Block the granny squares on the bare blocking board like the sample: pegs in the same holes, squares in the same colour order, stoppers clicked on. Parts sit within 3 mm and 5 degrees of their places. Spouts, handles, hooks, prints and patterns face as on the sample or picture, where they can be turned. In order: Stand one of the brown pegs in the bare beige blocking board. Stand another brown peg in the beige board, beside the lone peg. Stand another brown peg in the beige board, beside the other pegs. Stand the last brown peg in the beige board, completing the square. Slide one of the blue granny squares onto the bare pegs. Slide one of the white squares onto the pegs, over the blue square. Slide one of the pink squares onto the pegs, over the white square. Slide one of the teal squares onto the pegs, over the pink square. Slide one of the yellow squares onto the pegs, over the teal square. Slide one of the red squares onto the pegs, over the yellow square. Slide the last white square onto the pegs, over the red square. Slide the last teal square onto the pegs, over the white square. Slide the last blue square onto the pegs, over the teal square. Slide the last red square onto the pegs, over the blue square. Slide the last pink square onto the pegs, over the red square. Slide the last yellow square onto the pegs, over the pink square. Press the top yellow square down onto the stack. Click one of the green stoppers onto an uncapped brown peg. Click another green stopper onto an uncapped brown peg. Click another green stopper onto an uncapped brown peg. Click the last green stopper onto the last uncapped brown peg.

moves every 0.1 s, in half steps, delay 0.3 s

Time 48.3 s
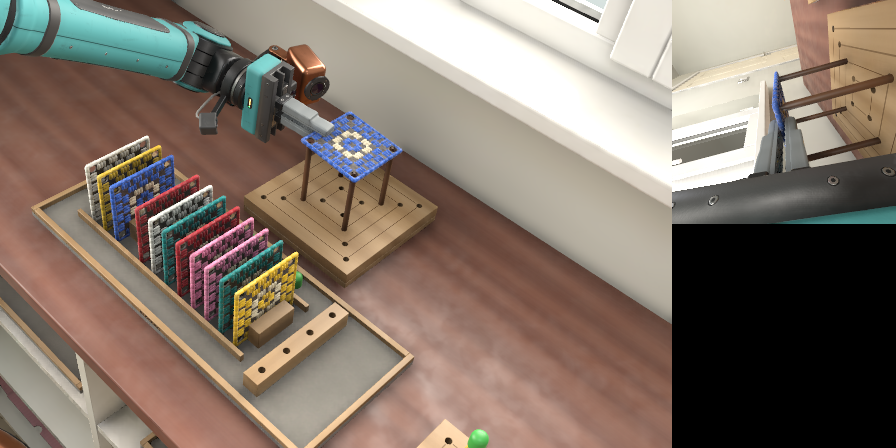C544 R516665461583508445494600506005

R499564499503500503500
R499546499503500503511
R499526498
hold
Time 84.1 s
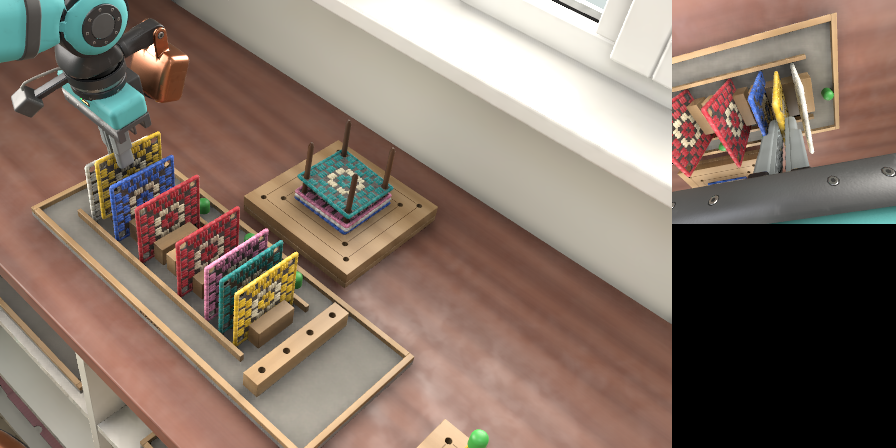C544 R450667446510599512426500568005

R515420502493500493500
R534448507488500487500
R552468509481500479500
R569482513474500472500
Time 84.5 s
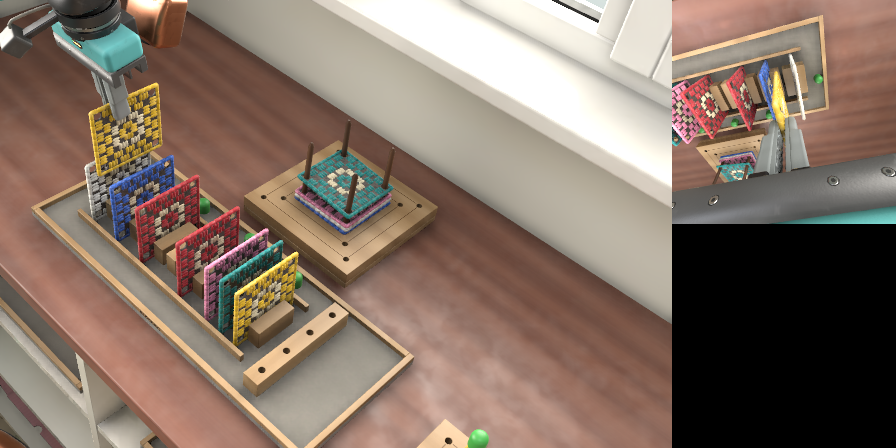C544 R450648446512599511426502568005

R577486516470500468500
R581488518469500466500
R583492516470498465500
R583496516470498465500
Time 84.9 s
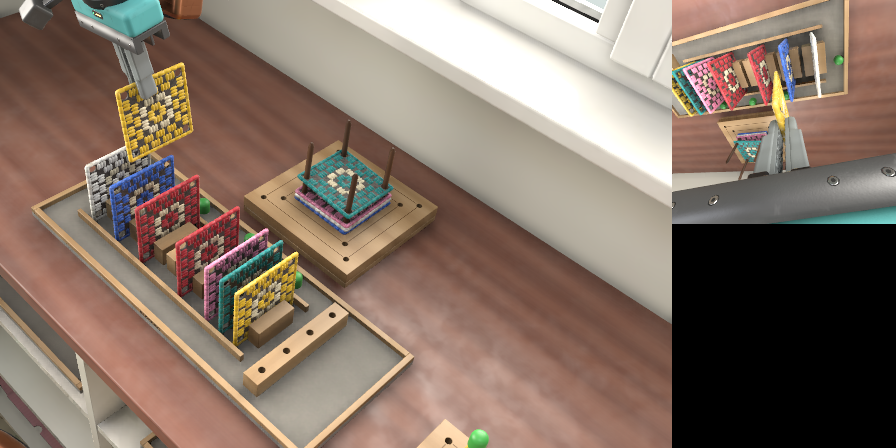C544 R460643448524597498428519566005

R583500516469500463500
R581502518468500465500
R583502519468500465500
R581502518468500465500
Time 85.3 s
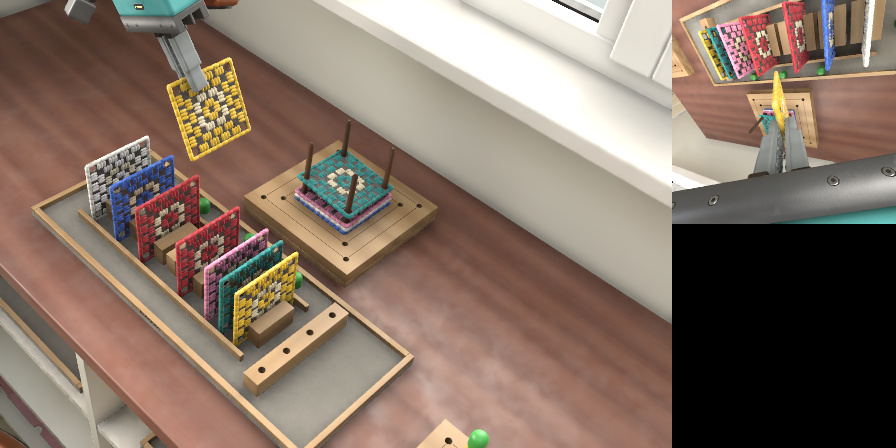C544 R475642451544588481434545560005

R580504516468500465500
R576510517468500465500
R571518516469498466500
R566526516470498465500
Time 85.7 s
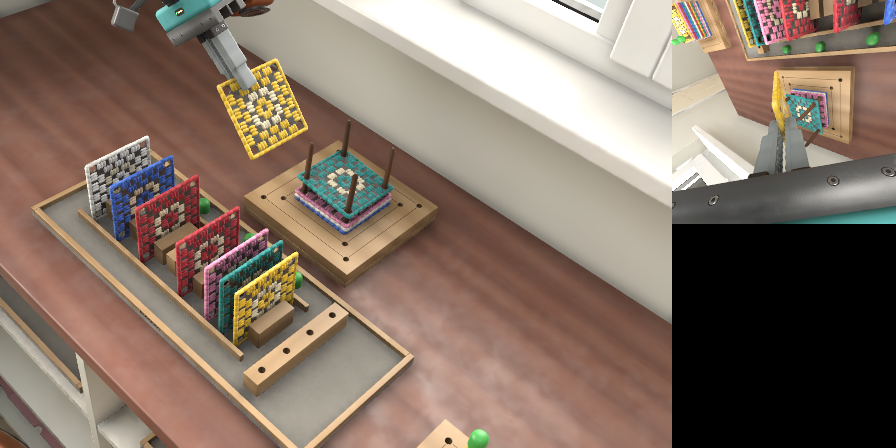C544 R490642454561571465447569549005

R559534514471498465500
R555542513468500464500
R550548514469500466500
R548548511469500466500
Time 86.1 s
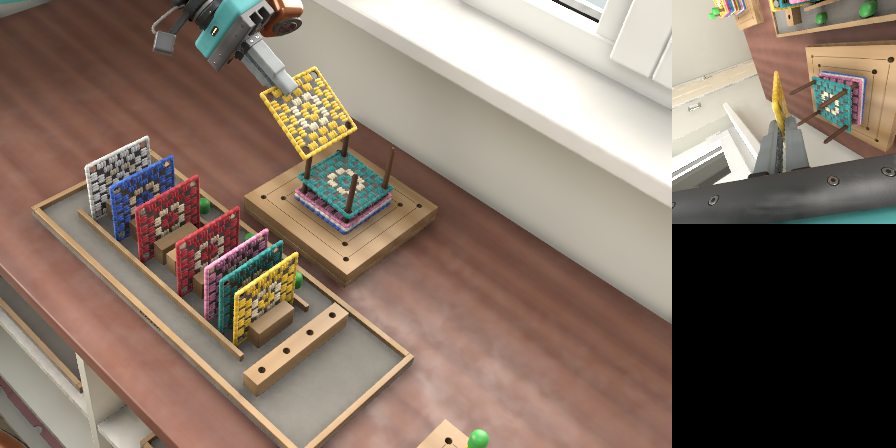C544 R503646457574549454463587533005

R543544512472500469500
R535536509477500475500
R525526507483500481500
R513514502
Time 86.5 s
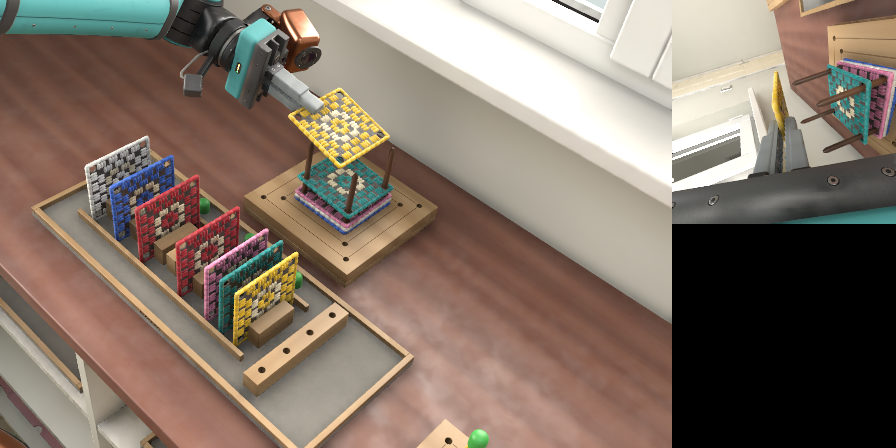C544 R513655460581523447483597516005

R503504500
hold
hold
R499510499
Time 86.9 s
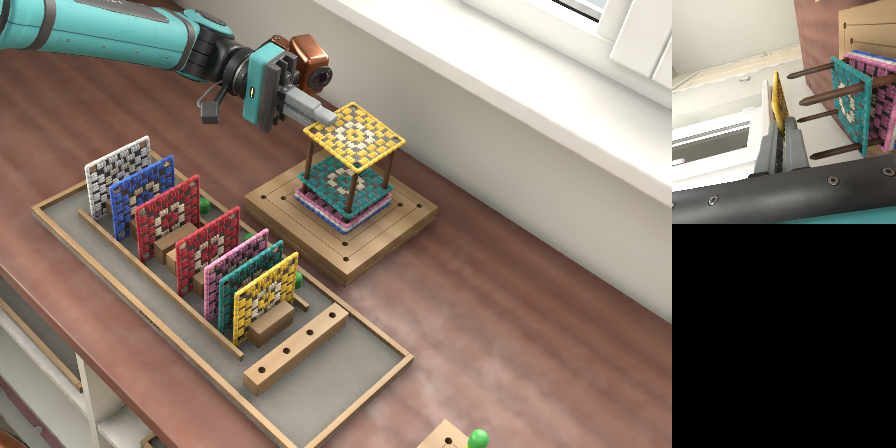C544 R517660461583509445493600506005

R499522499
R499530499
R497534500
R497542500
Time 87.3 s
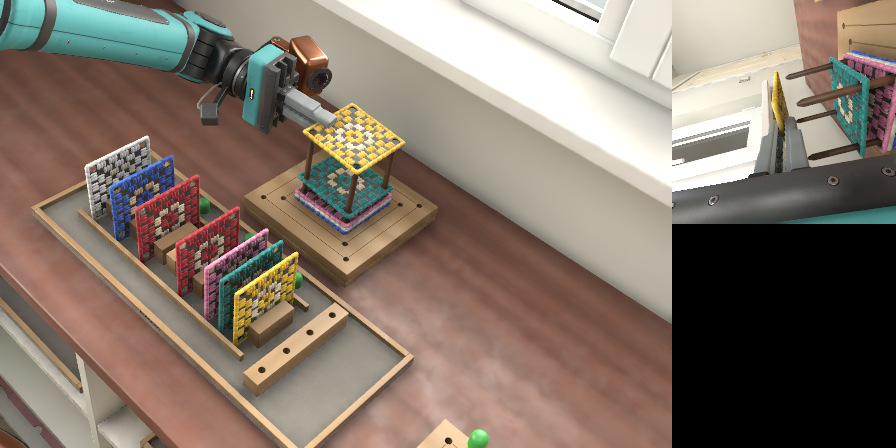C544 R517661461583509445493600506005

R497556500503500503500
R497568500
R496572501505500503500
R496562501
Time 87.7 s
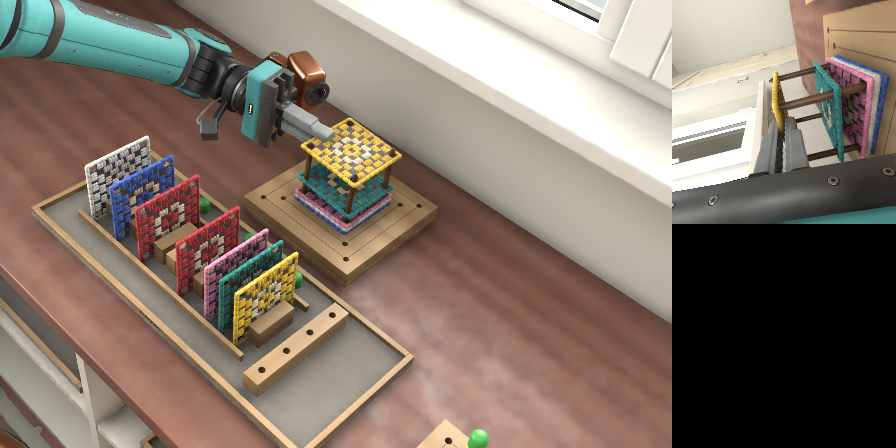C544 R517667461583508445494600505005

R497546500504502502511
hold
R499516499
hold
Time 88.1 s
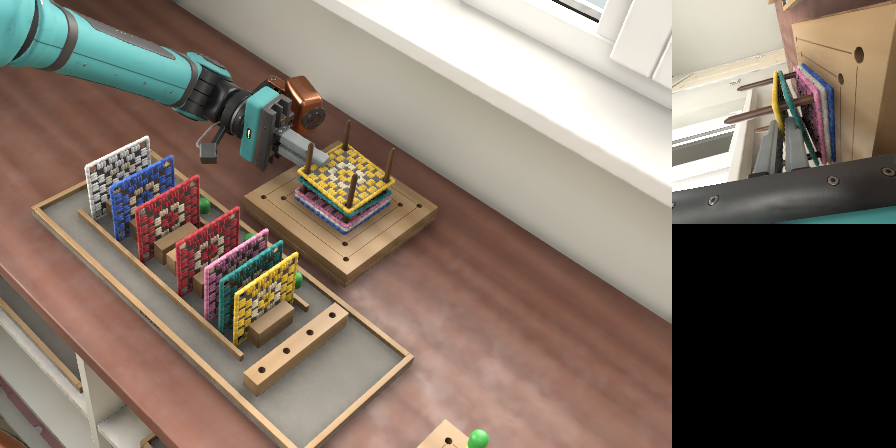C544 R516679462583510445493600507005

hold
hold
R499500499
R496492501
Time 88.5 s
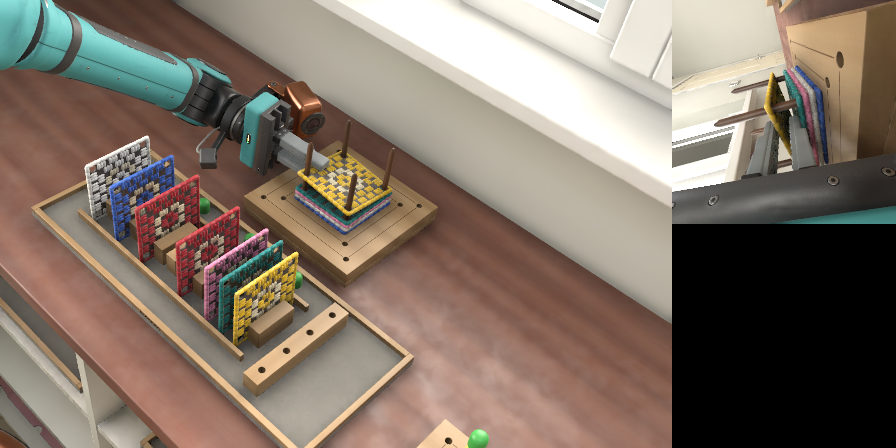C544 R516680462583509445493600507014

R487488510
R475484520
R466476526
R465468527503500503500
R474458522507500507500
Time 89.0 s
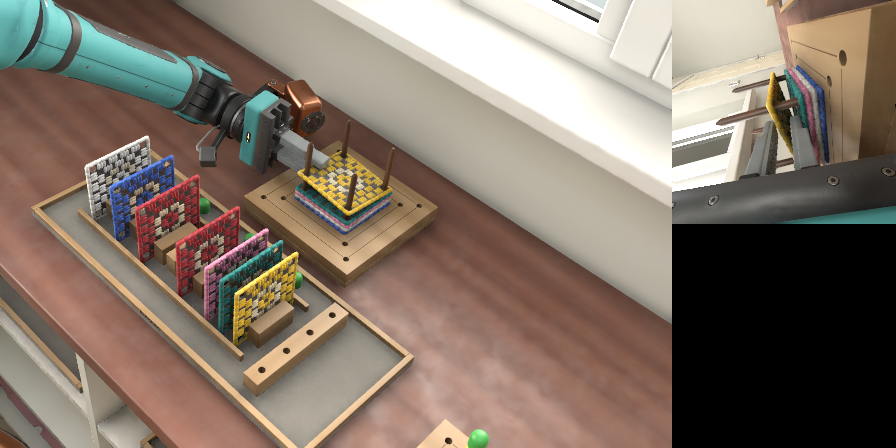C544 R516680462583510445493599507016

R483452514511500512500
R491438505518500519500
R493428501523498525500
R488426492528498531500
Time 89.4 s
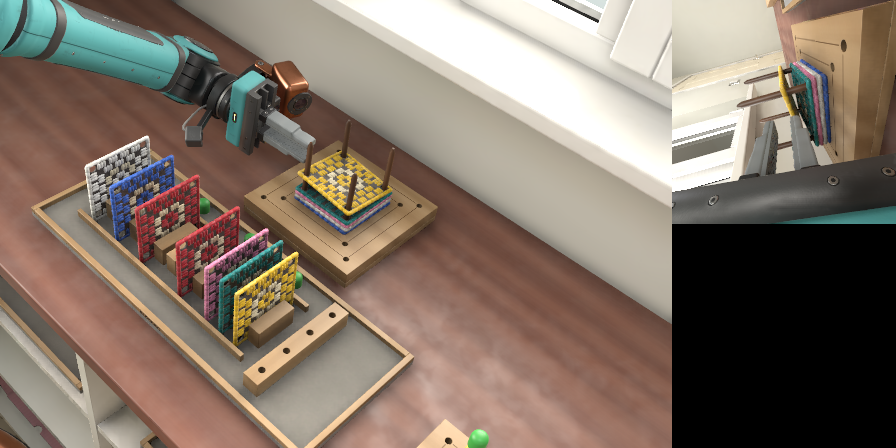C544 R510675467582513445490599509016

R481430482531500531500
R473442470532500533500
R466454460531500534500
R458462452531500534500
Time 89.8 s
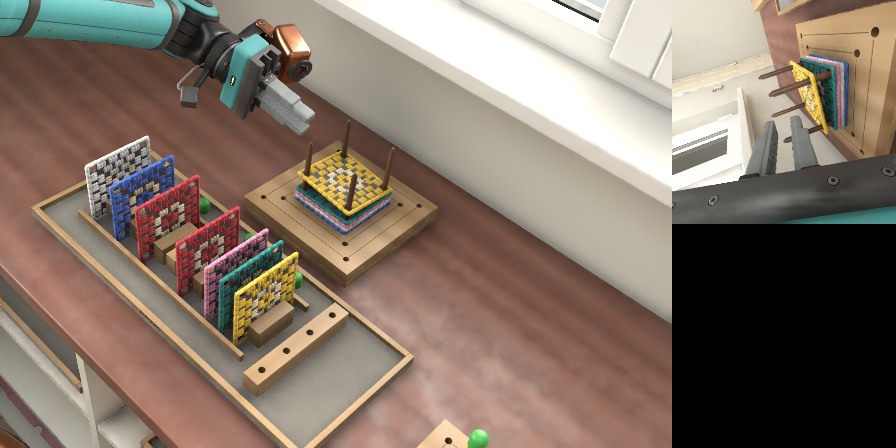C544 R509664468580531448477595521016

R456468446531500534500
R456476443531500534500
R459486440531500534500
R462498440531500534500
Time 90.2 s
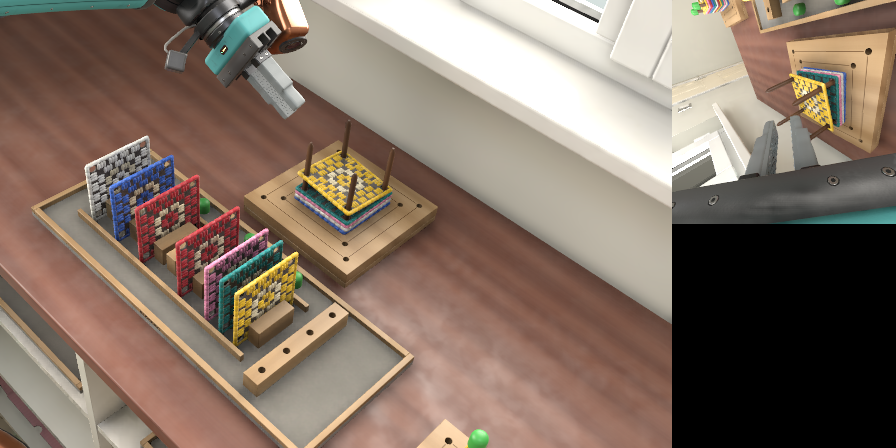C544 R503655462570556456458582538016

R465506438531500534500
R465516435531500534500
R468522432532500533500
R468524432531500531500
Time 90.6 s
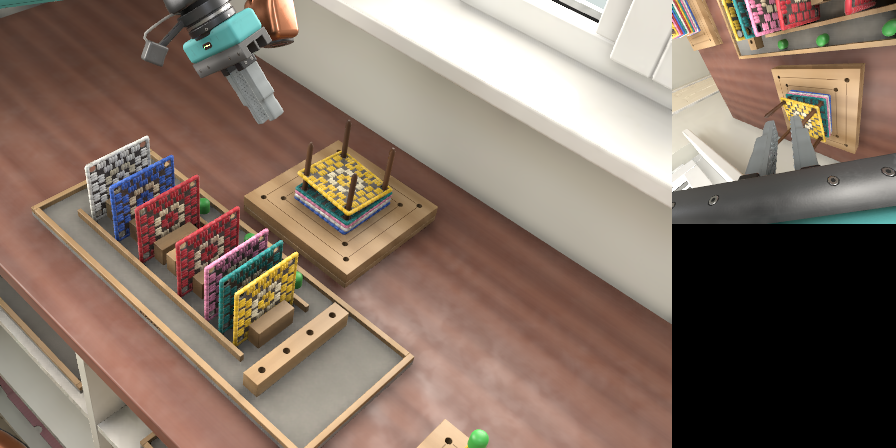C544 R496652451556577469443563552016

R468524432530500533500
R468524432530500532500
R465526432530500532500
R458532430527500530500
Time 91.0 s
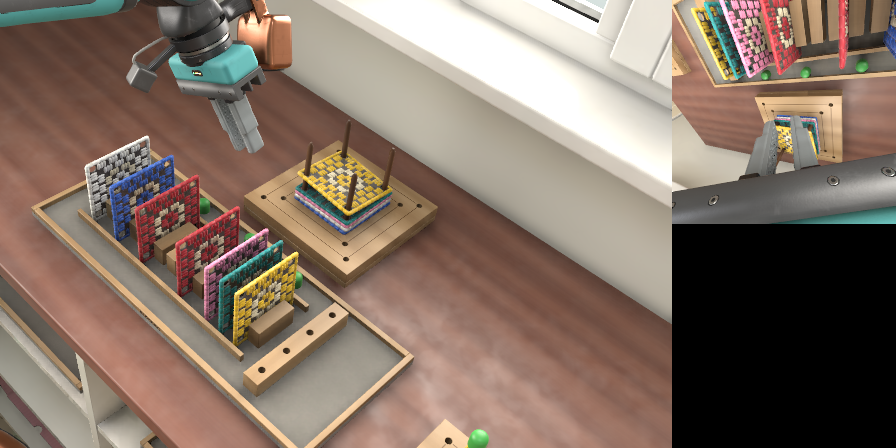C544 R490656439539591486432539562016

R452538430523500525500
R456536440518500519500
R465530453512500513500
R479516474
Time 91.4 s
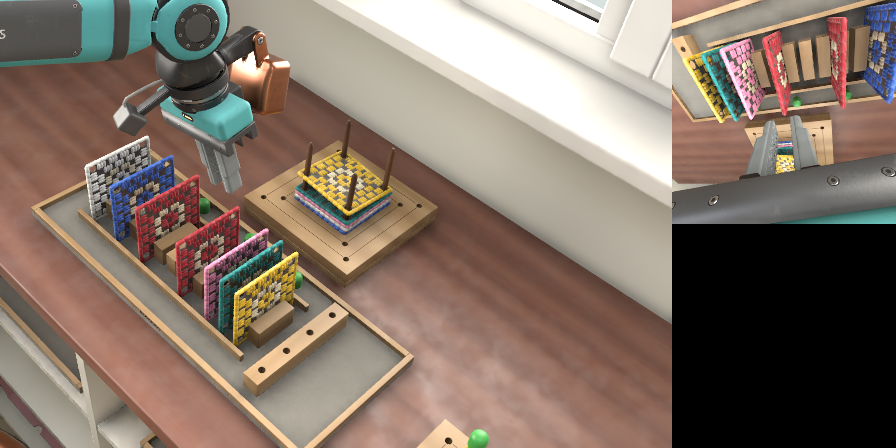C544 R484661427520598503427513567016

R489506488
hold
hold
hold
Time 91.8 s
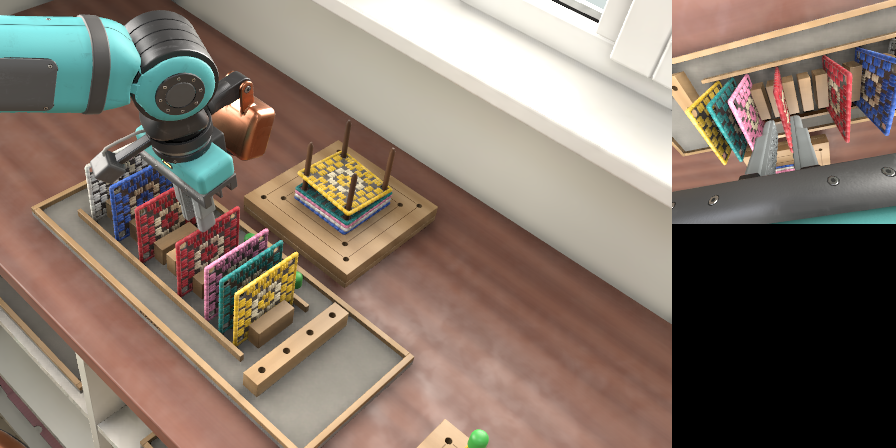C544 R478667418511599512426500567016

R503514500
R504530502
R506542503
R504538504
R503524503
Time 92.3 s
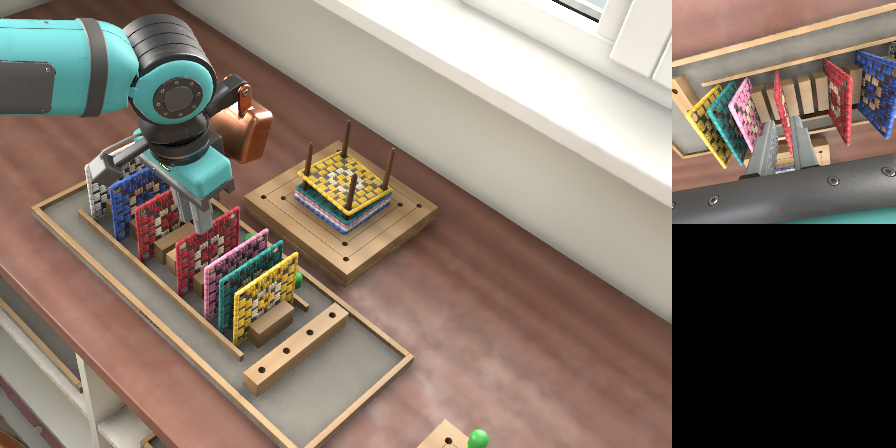C544 R477668418511599512426500567016

R500510500
hold
hold
R499498499500500500484
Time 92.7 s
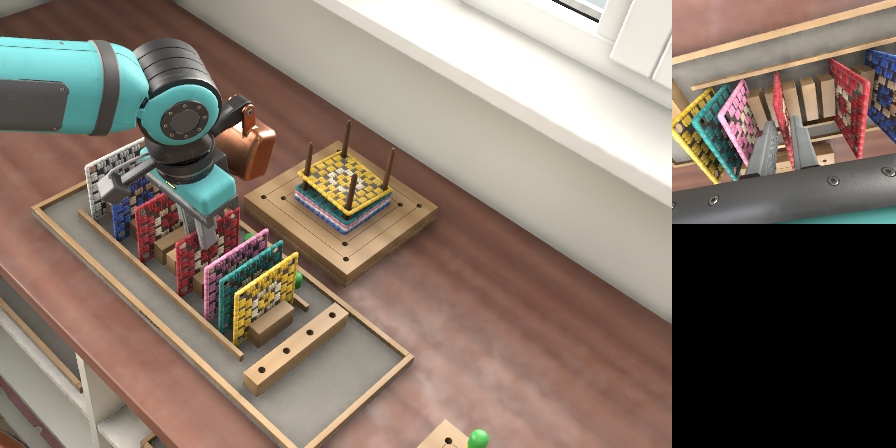C544 R479675419511599511426500567016

hold
hold
hold
hold
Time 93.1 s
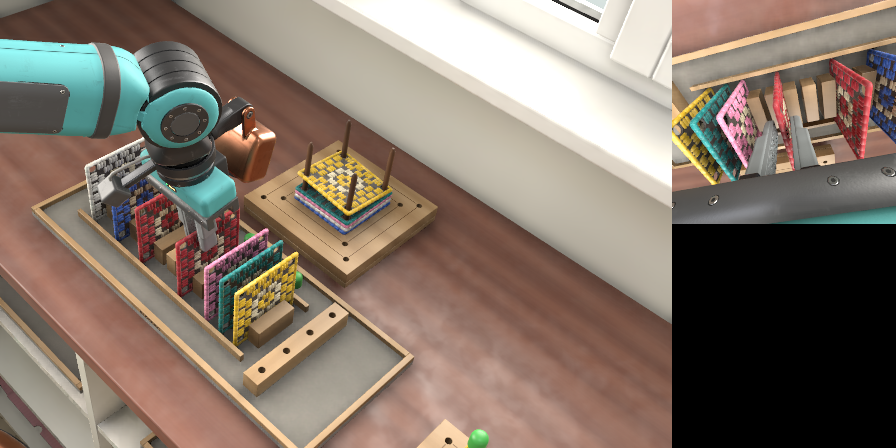C544 R479675419511599511426500567011

hold
R497480500
R497462500
R499436499
R500424500499500499500
R505424506495500494500
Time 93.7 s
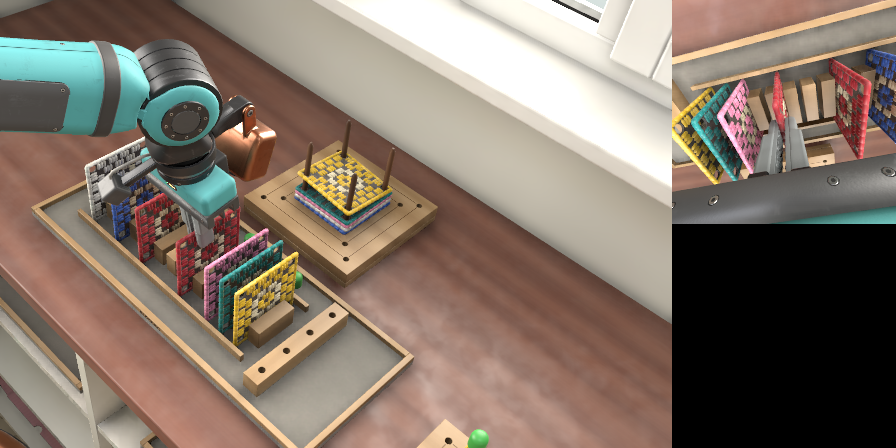C544 R479674419511599511426500567005

R511434512489500488500
R520440519482500481500
R527438524477500475500
R531436528473500470500
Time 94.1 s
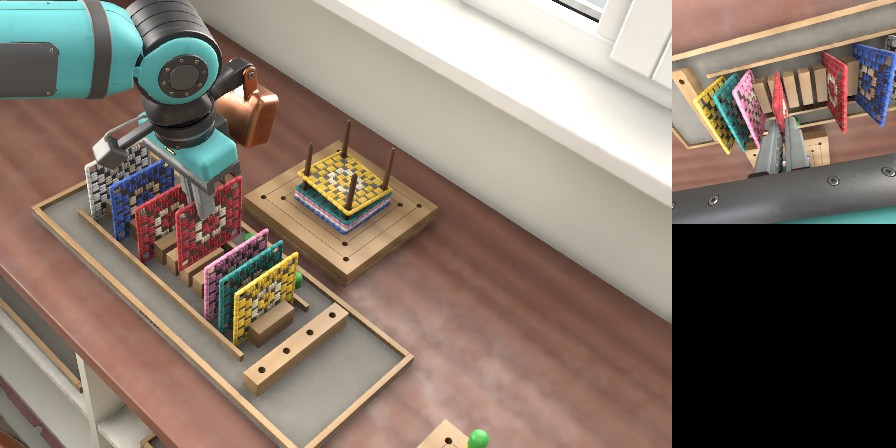C544 R479661420513599510426503567005

R534436531470500467500
R538442536470500465500
R539450540470500465500
R542462543470500468500
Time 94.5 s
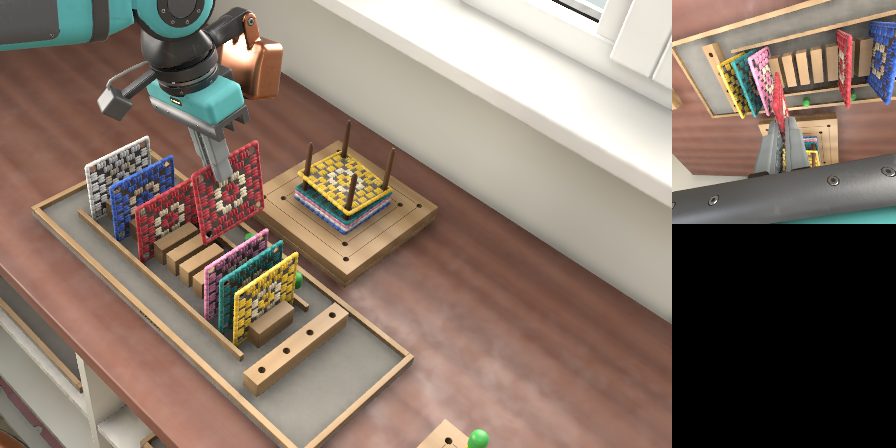C544 R484651424527596495428524565005

R543472547470500468500
R547486552470500468500
R548496556470500465500
R550502557470500465500
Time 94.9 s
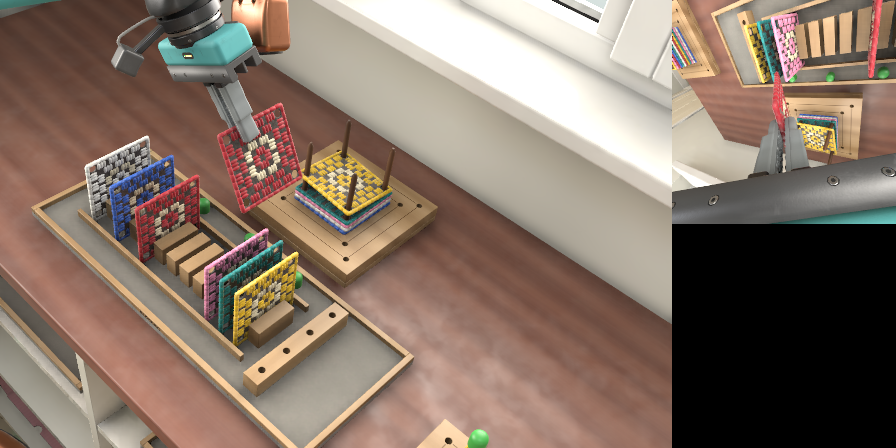C544 R492642431546586478436549559005

R549504559469500466500
R547508557470500468500
R543516553470500468500
R541526547470498468500
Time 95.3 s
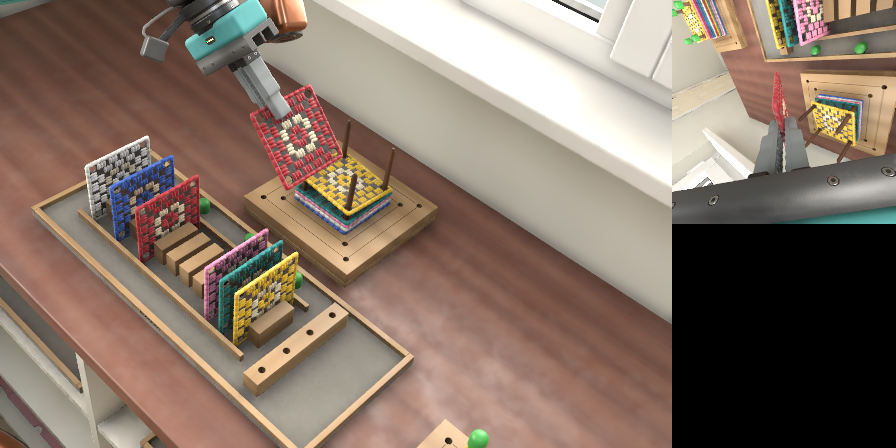C544 R501642442563569464449572547005

R537536542469498466500
R532544538469500466500
R529550538469500466500
R527550535470500467500
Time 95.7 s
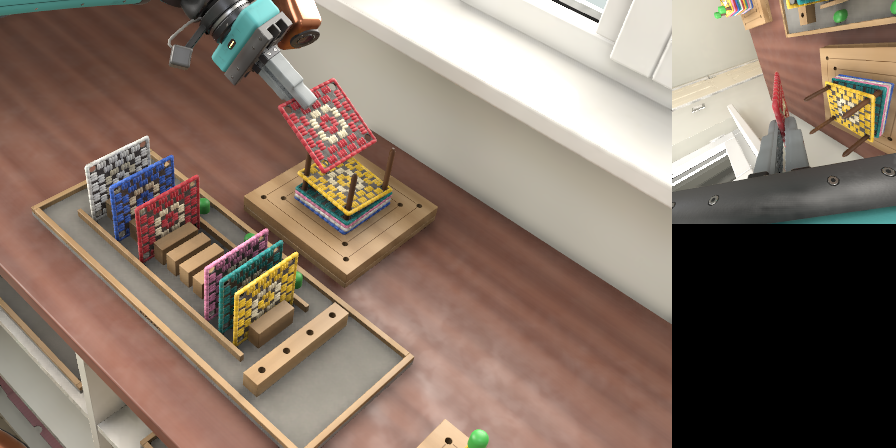C544 R509646451574548453464588532005

R524548532473500470500
R519538524479498476500
R512526516484498482500
R505512509
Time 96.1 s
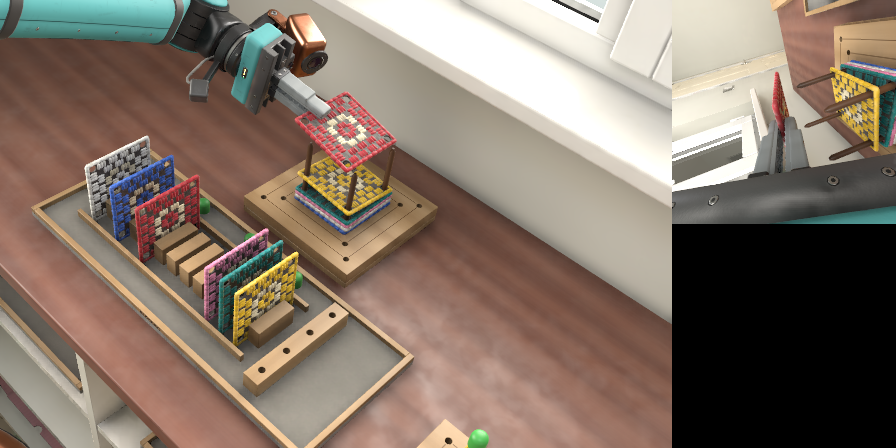C544 R514655458581522446484598515005

hold
hold
R499498498
hold
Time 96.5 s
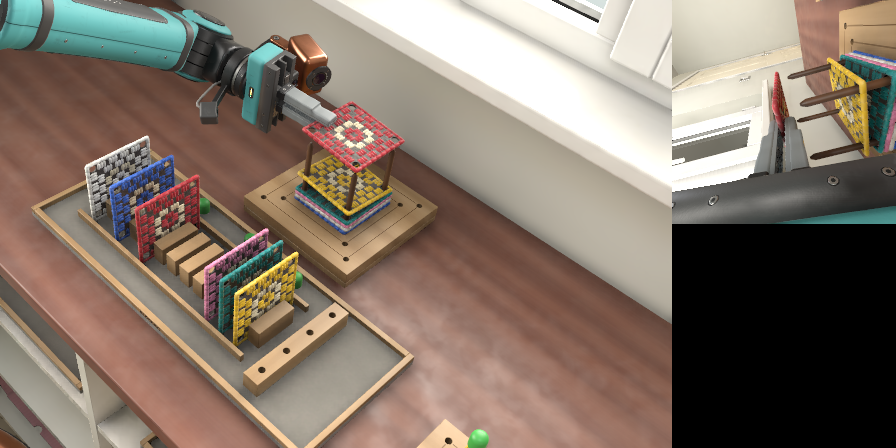C544 R517659461583509445493600506005

R499500498
R499510498502502499500
R499520496
R500528497
R500532497
R497540500
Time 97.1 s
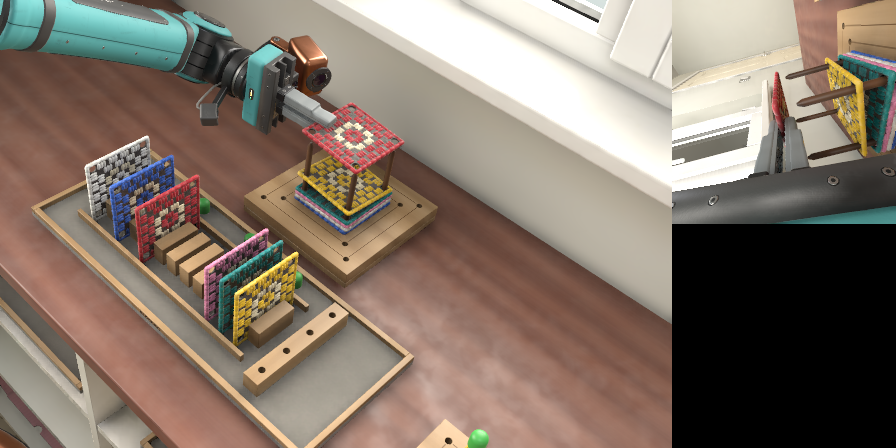C544 R517661461583509445494600506005

R496552499503500503500
R496562501
R496566501504502504500
R496558501
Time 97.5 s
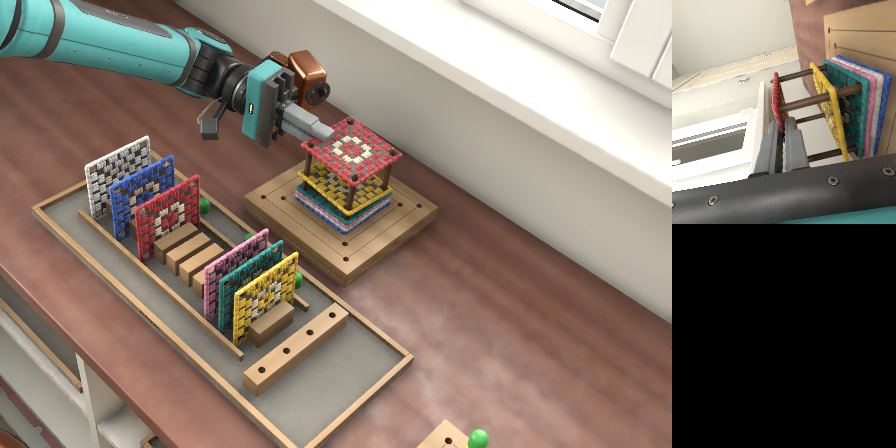C544 R517667461583508445494600506005

R497542500503500503511
R497526500
hold
R497508500
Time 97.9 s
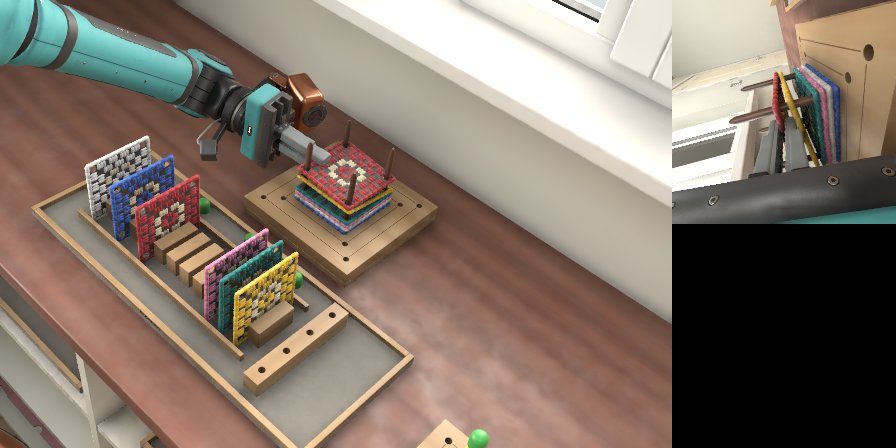C544 R516677461582510444493600507007

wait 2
R497500500
R496492501
R487490510
R475486520
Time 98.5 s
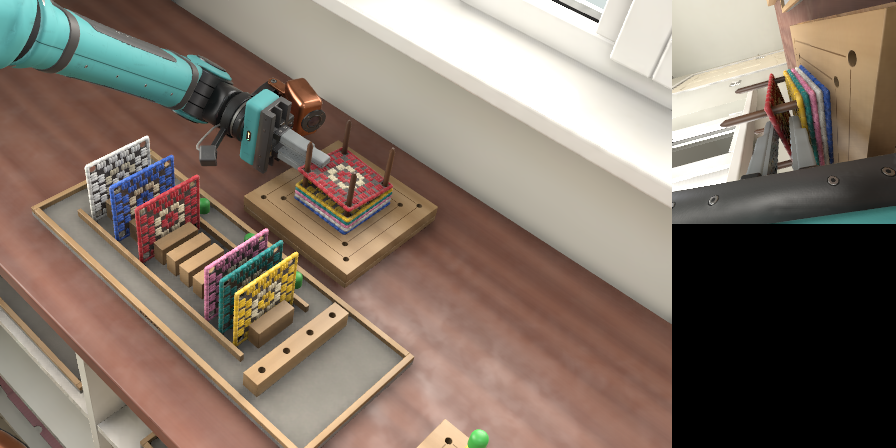C544 R516679461583509445493600507014

R466478528
R466468528
R474460522505500506500
R483454514511500512500
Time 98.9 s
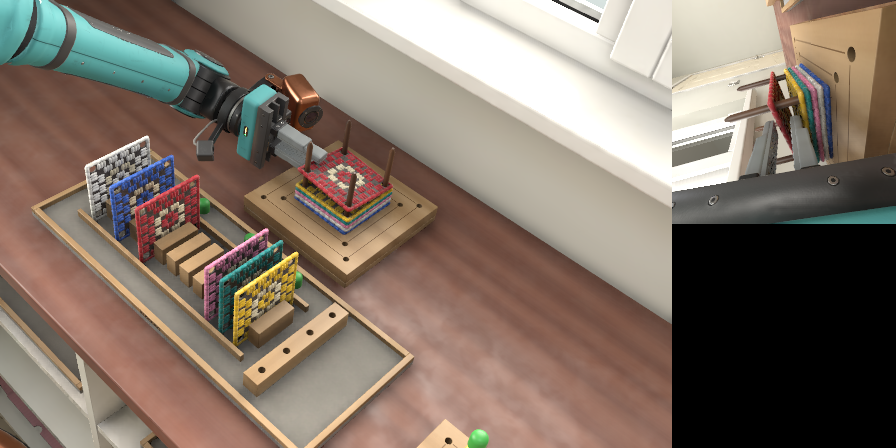C544 R514678463583511445492599507016

R491442505519500518500
R491434502524500527500
R482432498529500531500
R468434495530500532500
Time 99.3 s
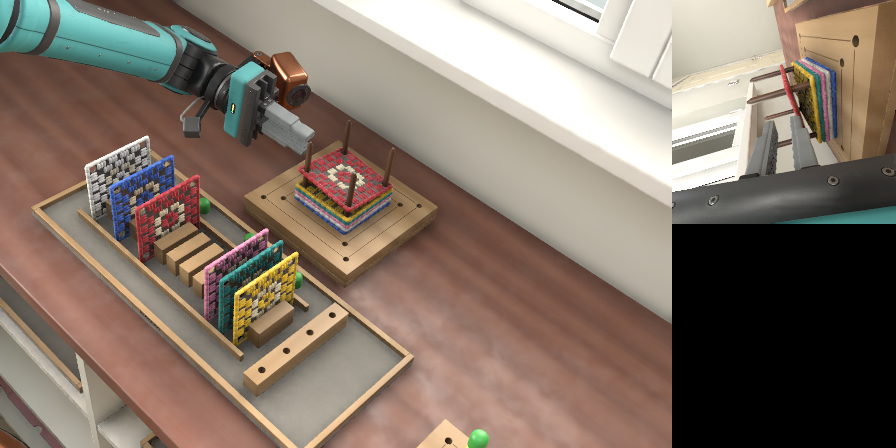C544 R510672468582515445489599510016

R451444491530500532500
R435454487531500534500
R424464483531500534500
R417468481531500534500
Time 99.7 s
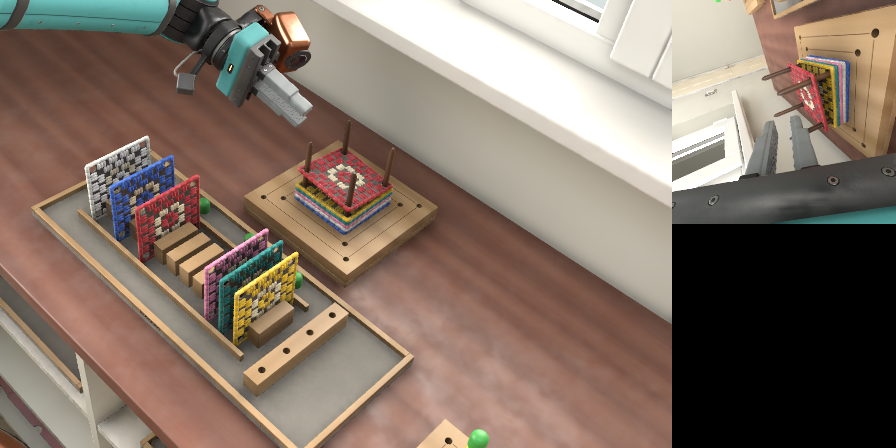C544 R507660468578537449472593526016

R416476480531500534500
R417486479531500534500
R419498474531500534500
R420508473531500534500
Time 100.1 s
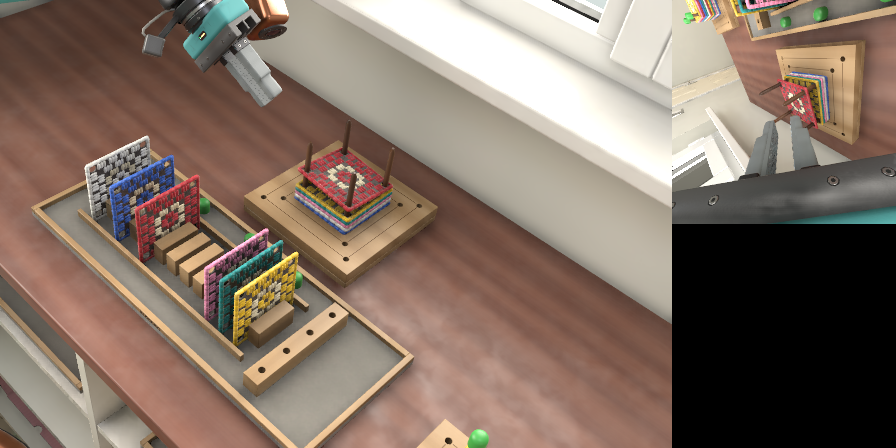C544 R494653465567561459455578542016

R422516469531500534500
R423522467531500534500
R423524467531500534500
R423524467531500534500
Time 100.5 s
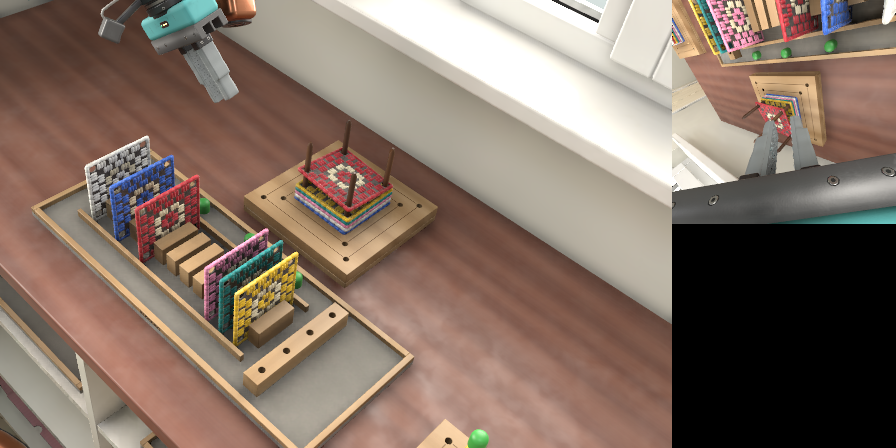C544 R480653461553580473440558555016

R422526468531500534500
R419528468531500534500
R415534470528500531500
R413538474524500526500
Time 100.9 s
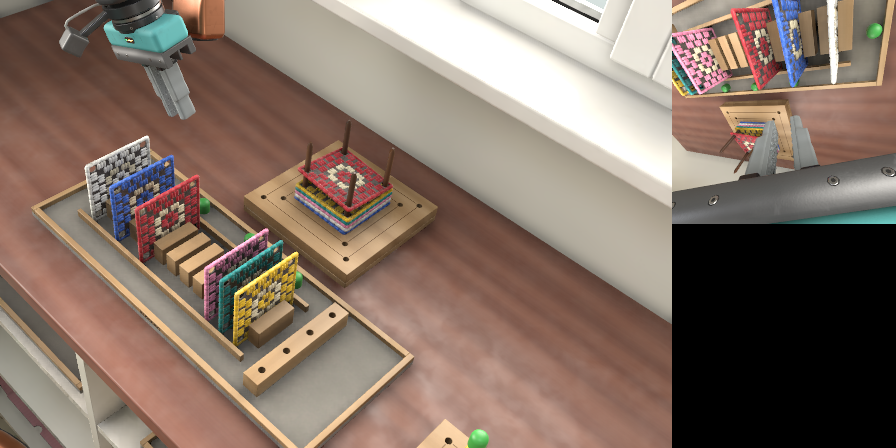C544 R466657456535593489431533564016

R423536478516500520500
R441528486511500515500
R465516491
R485506495503500503500
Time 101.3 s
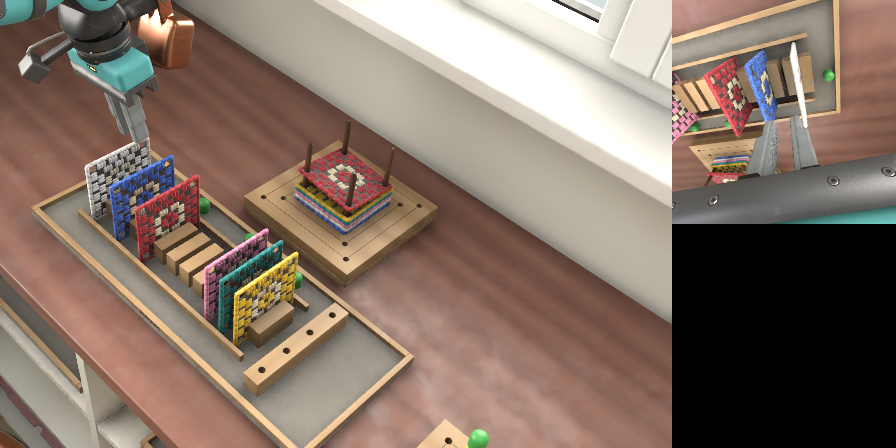C544 R451663450517598506427508567016

hold
hold
hold
R503514503
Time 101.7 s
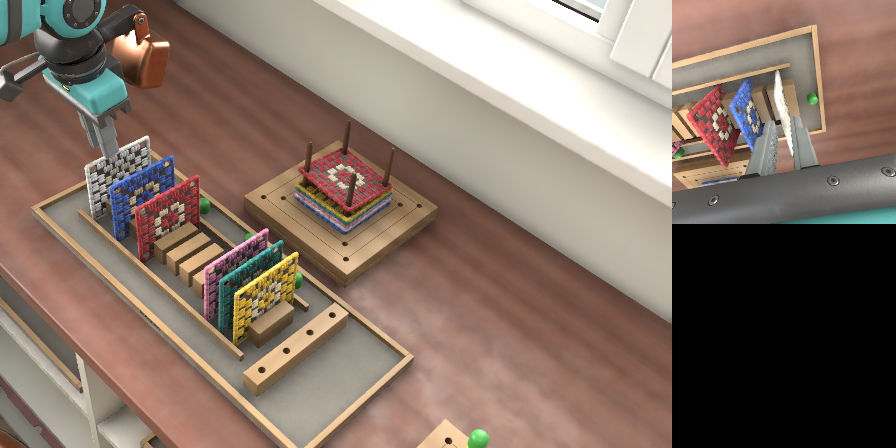C544 R444667449511599511426500568016

R507530505
R507540505
R506536503
R501524501
hold
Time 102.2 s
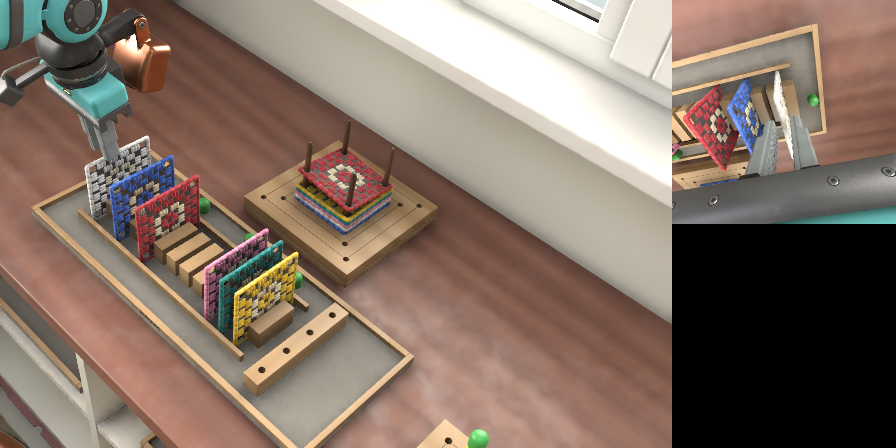C544 R444670449511599511426500568016

hold
hold
R500498497501498501484
hold
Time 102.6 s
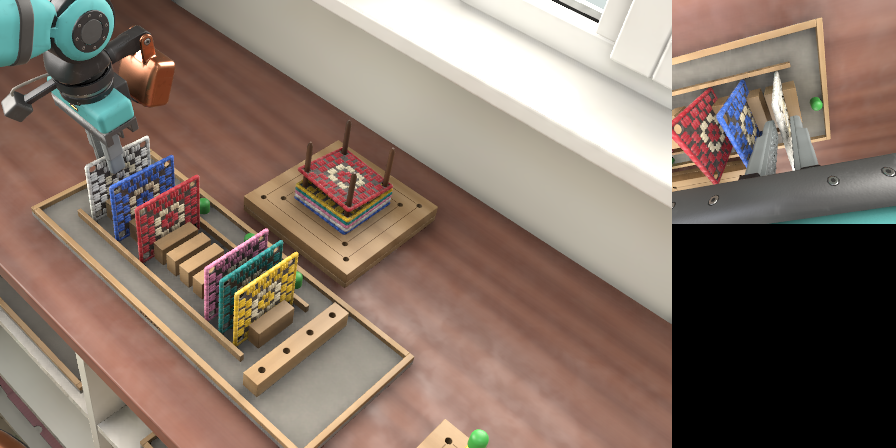C544 R445675450511599511426500568016

R499498499500500500500
hold
hold
hold
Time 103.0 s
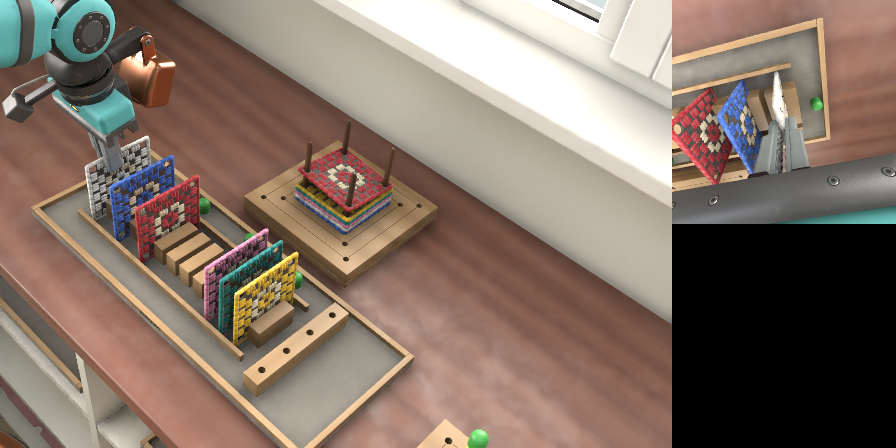C544 R445675450510599512426500567005

R500480497
R500460497
R499430499
R500410500
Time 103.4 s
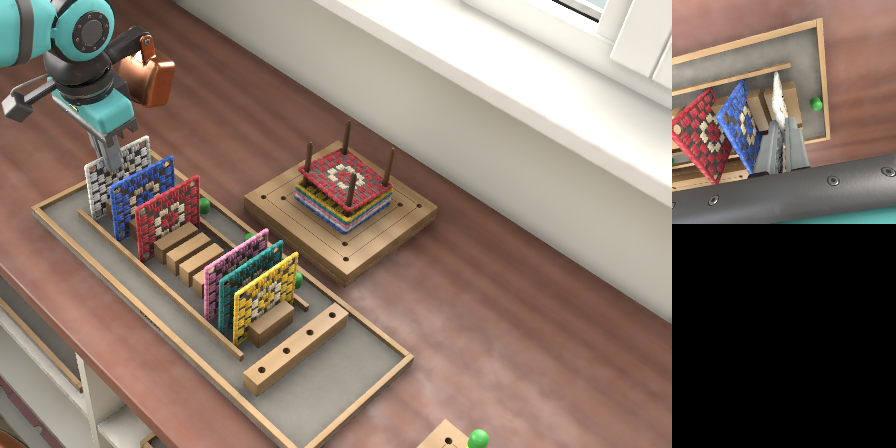C544 R445675450510599511426500567005

R500390500
R501384499
R507396499497500497500
R517420501493500493500
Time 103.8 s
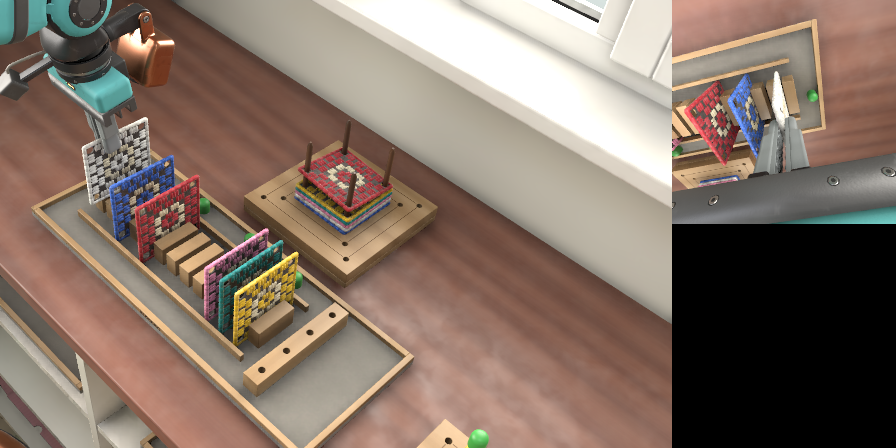C544 R445665450510599511426500567005

R537448504487500485500
R553468508481500479500
R570482509476500473500
R582486509472500469500
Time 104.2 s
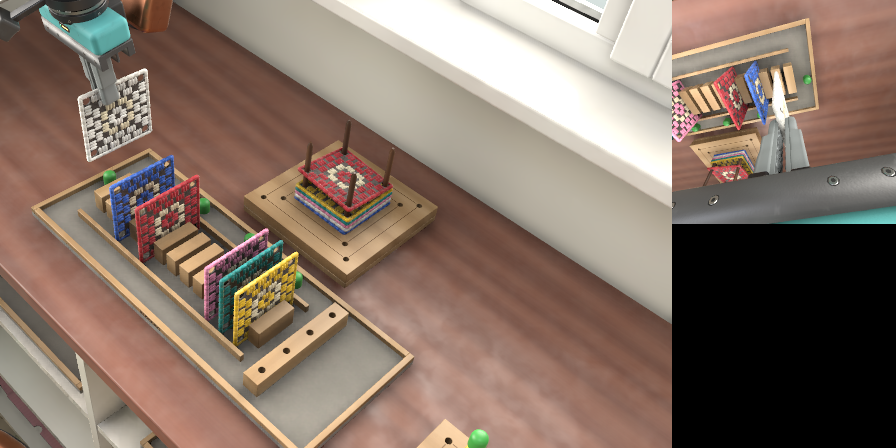C544 R446647450512599510426502567005

R586488511470500465500
R589492511469500463500
R589496511469500463500
R589500511468500465500
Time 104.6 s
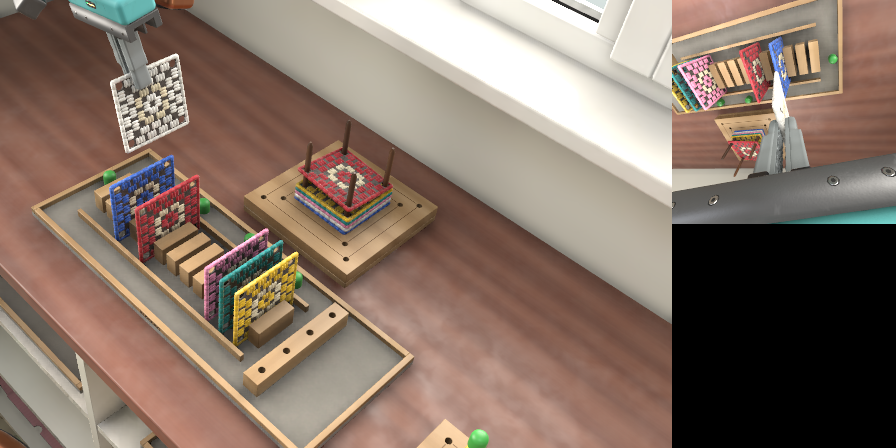C544 R458642452526596496428522566005

R587502512468500465500
R587502512468498465500
R586502511468498465500
R584504512468500465500
